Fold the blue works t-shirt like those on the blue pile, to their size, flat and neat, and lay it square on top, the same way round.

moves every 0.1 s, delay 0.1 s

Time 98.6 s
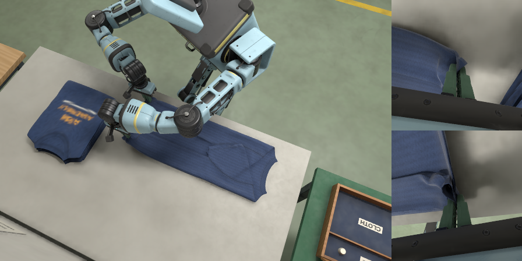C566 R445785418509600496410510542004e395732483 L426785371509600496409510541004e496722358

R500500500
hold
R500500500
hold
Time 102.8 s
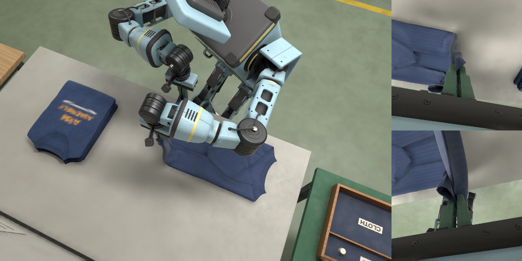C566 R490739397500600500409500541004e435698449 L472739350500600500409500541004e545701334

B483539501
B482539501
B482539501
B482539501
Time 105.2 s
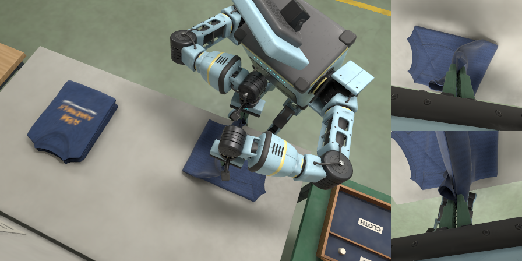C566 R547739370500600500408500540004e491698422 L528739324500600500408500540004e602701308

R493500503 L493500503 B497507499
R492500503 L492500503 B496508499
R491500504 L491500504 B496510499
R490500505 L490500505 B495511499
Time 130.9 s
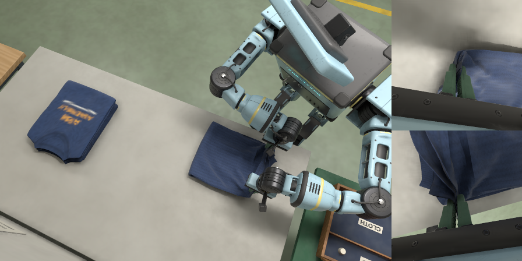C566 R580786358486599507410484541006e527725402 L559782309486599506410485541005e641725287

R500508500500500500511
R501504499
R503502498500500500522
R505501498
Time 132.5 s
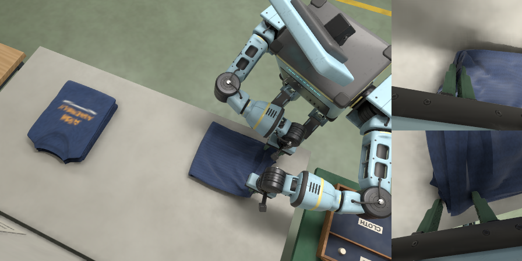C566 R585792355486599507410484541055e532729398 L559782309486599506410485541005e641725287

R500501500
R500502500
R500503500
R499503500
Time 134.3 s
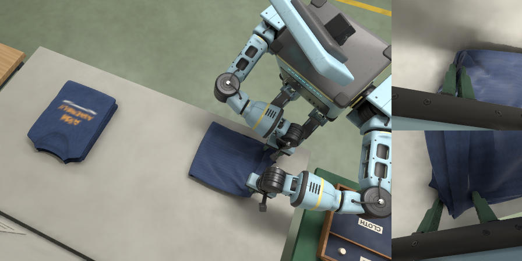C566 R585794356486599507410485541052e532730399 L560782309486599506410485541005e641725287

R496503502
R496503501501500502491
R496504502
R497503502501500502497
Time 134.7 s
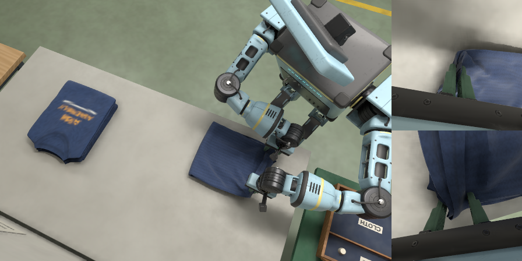C566 R584794356484598508410482541037e532729399 L560782309486599506410485541005e641725287

R496503502502500503500
R497503501502500503494
R496504502502500503500
R497503502502500504494
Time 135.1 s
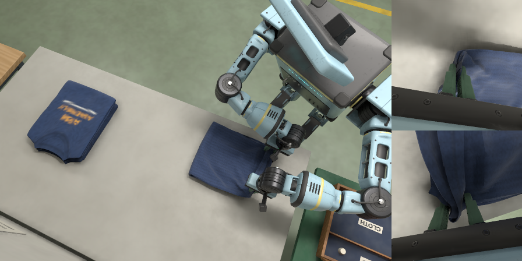C566 R583794357480597510411478540029e533729398 L560782309486599506410485541005e641725287

R496503502502500505500
R497503501501500503500
R497503501501500502500
hold
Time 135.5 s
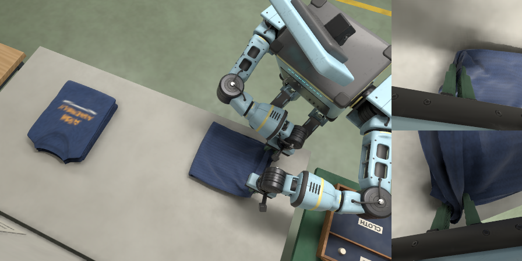C566 R582794357475596512413472540023e535728396 L560782309486599506410485541005e641725287

R498504501
hold
R498504501501500500503
hold
R498504501
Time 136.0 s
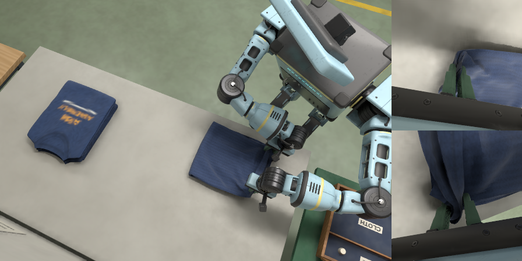C566 R582793357474596512413471539026e535728396 L560782309486599506410485541005e641725287

R499504501500500500497
hold
hold
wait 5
R498504501501500501493
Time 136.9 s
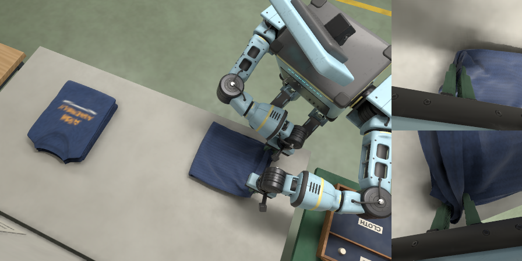C566 R582794357474596512413472539023e535728396 L560782309486599506410485541005e641725287

R497504501502500504500
R496503502504500508490
R496503502505500510500
R496504502505500511495
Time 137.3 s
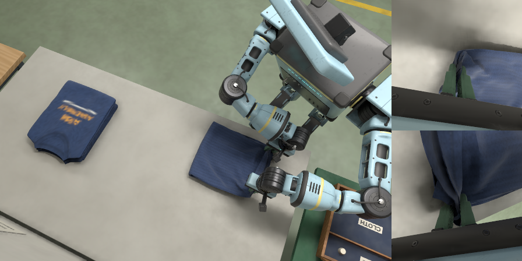C566 R581793357467593515415464538013e537727395 L560782309486599506410485541005e641725287

R495504502505500510500
R495504502504500509495e512506494
R495504502502500505495
R497503501501500502500
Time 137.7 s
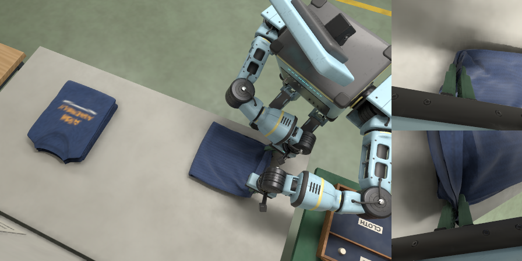C566 R580793358456587520420452536008e544727391 L560782309486599506410485541005e641725287

hold
hold
R499504501
hold
R499503501
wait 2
R499501501499501498500
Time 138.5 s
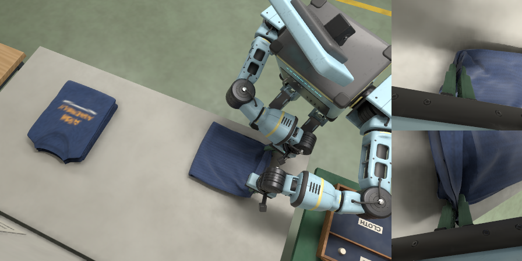C566 R580793358454586521421450535007e544728390 L560782309486599506410485541005e641725287

R499498501498501495500e491492504
R499494501497501492500e486485506
R499491500496500490500e482487509
R499488500495500488500e477492513
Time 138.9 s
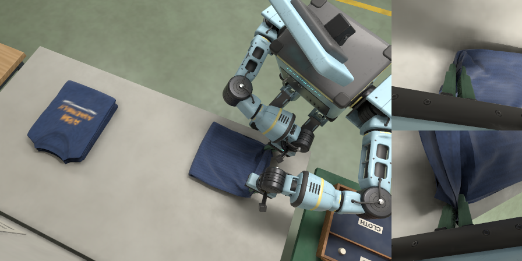C566 R580791358461590518418457538007e541724392 L559782309486599506410485541005e641725287

R500485500495500488500
R500484500495500488500
R500485500495500489500
R499488500496501491500
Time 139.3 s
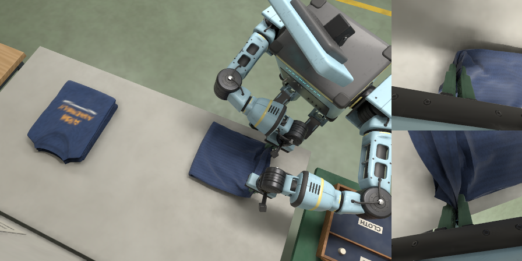C566 R580785358478597510412476540007e532722398 L560782309486599506410485541005e641725287

R500491500497501493500
R500495500
hold
hold
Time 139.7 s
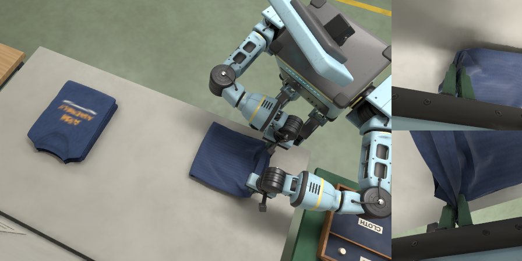C566 R580782358486599507410484542007e527722402 L560782309486599506410485541005e641725287

R500500500500500499500
hold
R500499500 L500499500
R498495501 L498494501
R496489502499499499500 L495489502
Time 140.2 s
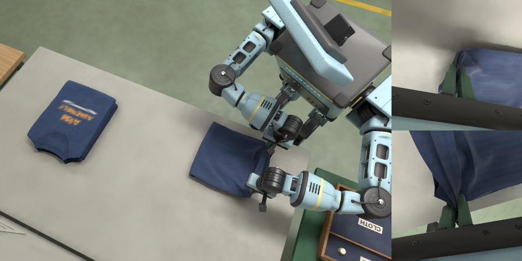C566 R580781358486599507410485541007e527722402 L559781309486599506410485541005e641725287

R494485503 L493485503500500499500
R493483503499500498500 L493483503499500498500
R493481503 L493480503499500498500
R492479503499500498500 L492478503499500498500
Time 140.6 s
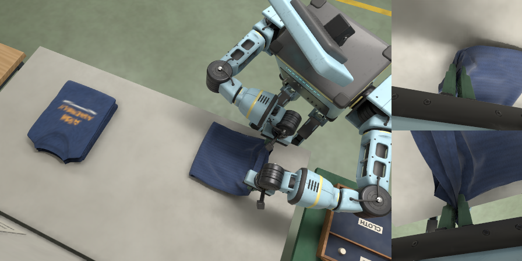C566 R577775359488599505410487541007e524719405 L557775311488599505410487541005e638722288

R492477504 L492477504499500498500
R491476504499500498500 L491477504499500498500
R490475504499500498500e491485511 L491476504499500498500
R490475504499500498500 L490474504499500498500
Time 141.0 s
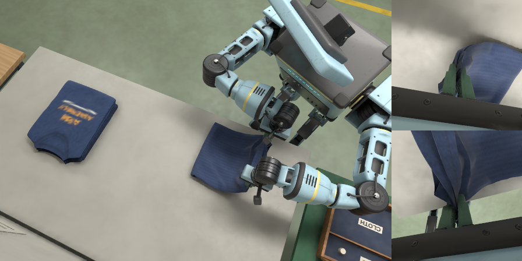C566 R573765361491600504409490541007e520715408 L553765312490599504410489542005e633717290

R490475505499500498500 L490474504499500498500
R490474505499500498500 L490474504499500497500
R490474504499500498500 L490474504499500497500
R491474504500500498500e494479512 L490474505499500498500
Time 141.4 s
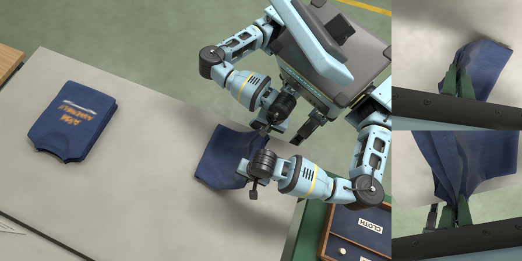C566 R569754363494600502409493541007e517709413 L549754314494600503409493542005e626711293

R491476504500500497500e495474514 L491475504498500498500e486481510
R491476504e495479514 L491476504498500498500
R491477504499500498500 L491476504499500498500
R492478504499500498500 L492479503499500498500
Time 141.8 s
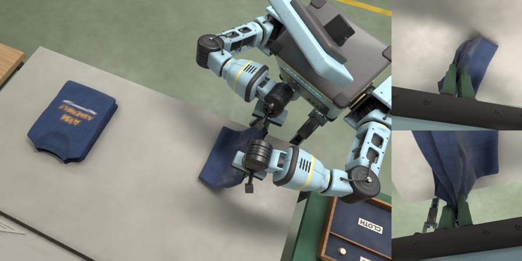C566 R565743365497600502409497541007e515700419 L545743316497600501409497542005e620704297

R492479503499500498500 L492478502
R493482503 L493482503499500498500
R494484502499500499500 L494484503
R495487502e499487508 L495487502
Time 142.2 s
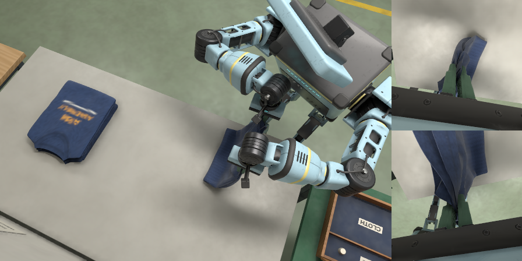C566 R562735366499600500409499541007e513697423 L542734317499600500409499542005e615699302

R497492501500500499500 L497492501499500499500
hold
L500502500
hold
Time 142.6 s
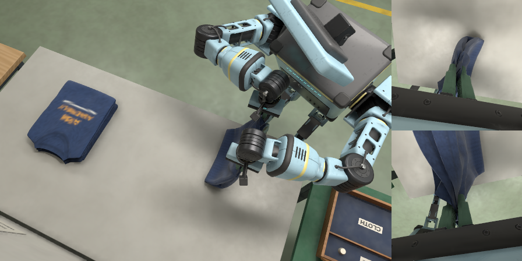C566 R561732367500600500409500541007e513694425 L541732318500600500409500542005e613697304

L500499500
R500495501e500501499 L500494500e500497501
R500488501499500500500e501499498 L500487500e500492502
R501480500e502494497 L500480500500500501500e500486503
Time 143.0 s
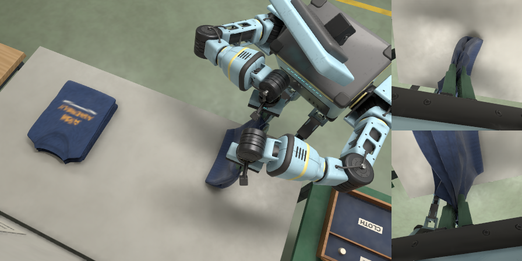C566 R561730367500600500409500541007e513694425 L540730318500600500409500542005e613696304

R501475500499500501500e504488497 L501474501e501481504
R501472500e505484498 L501470501499500500500e500477506
R501475500e505483500 L501473500499500500500e500477507
R500476500e505481502 L500475500e502476507
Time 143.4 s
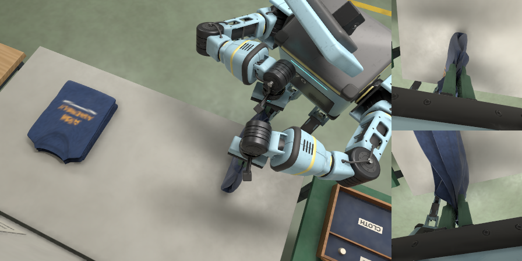C566 R562719367499600499409500541007e514689424 L541718318499600499409500542005e613689306

R500479500e505482503 L500479500e502478507
R500479501499500500500e505482504 L500479501e502478508
R500481501e505483504 L500481501499500500500e503479508
R500482500e506484504 L500482500e503481508
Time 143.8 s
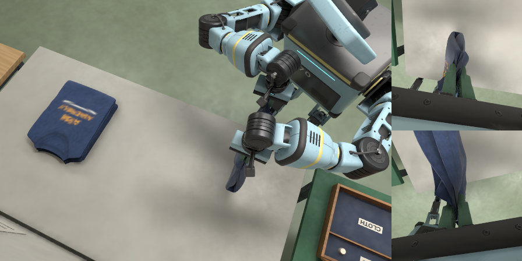C566 R562710367499600498409500541007e516681425 L541709318499600499409499542005e614679309

R501483500e507484504 L500483500e503481509
R501483500e508485504 L500482500e503480511
R500484500e509487505 L500484500500500500500e502481513
R499484500e511487506 L500485500e502480516
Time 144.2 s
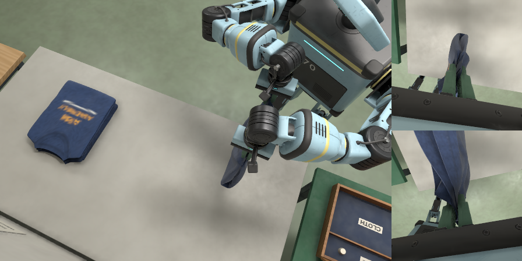C566 R562702367499600498409500541007e519675427 L541701318498600499409499542005e615670313

R499489499501500499500e512489508 L499491499501500499500e501482520
R499498499e509499504 L498502499501500498500e498492517
R498504499501500499500e504506500 L498507498e497500508
hold
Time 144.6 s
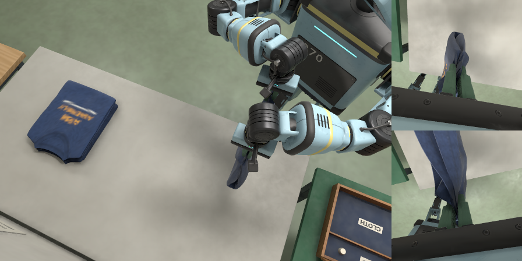C566 R561699367500600500409500541007e524670429 L541699318500600500409500542005e615663321

R500498499 L500498499
hold
L501497501500500500500
hold
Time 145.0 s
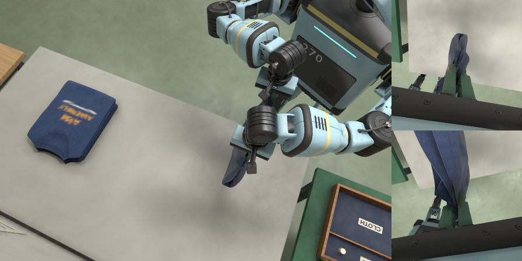C566 R561700366500600500409500541007e524672429 L540700318500600500409500542005e615664321

hold
hold
hold
hold
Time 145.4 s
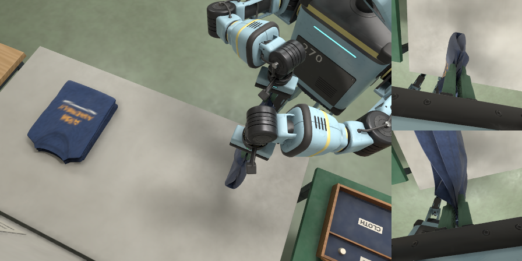C566 R561700366500600500409500541007e524672429 L540700318500600500409500542005e615664321

hold
hold
hold
hold
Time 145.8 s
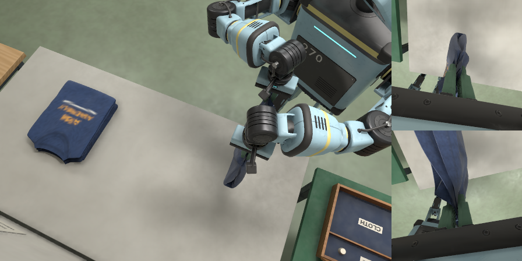C566 R561700366500600500409500541007e524672429 L540700318500600500409500542005e615664321

hold
hold
R499499503500498500500 L504499501500498500500
R499499506500496500500e497495507 L507499503500495500500
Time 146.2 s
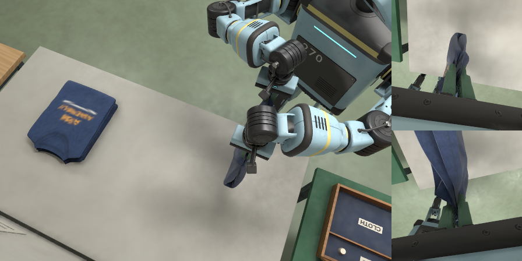C566 R561700367500600500409500541007e524672429 L540699318500600500409500541005e615664321

R498500507500494500500e496492509 L509499504500493500500
R498499508500493500500e495492510 L510499504500493500500
R497500509500492499500e495494510 L511500504500493499500
R497499509500492500500e495493511 L511499505500492499500e511496492
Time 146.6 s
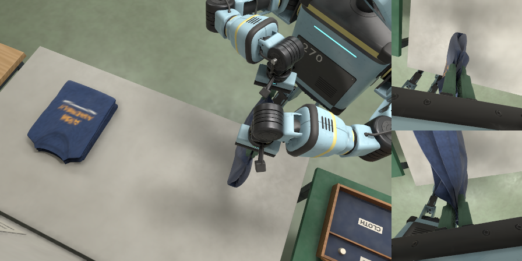C566 R560700370500600500405500532007e522670432 L544700319500600500405500532005e618664317

R497499509500491500500e496490512 L512499506500491500500e513492492
R498500510500491500500e496488513 L513500506500490500500e513495491
R497500510500490500500e496486515 L514499506500490500500e513497491
R496500510500490500500e496486514 L515500507501490500500
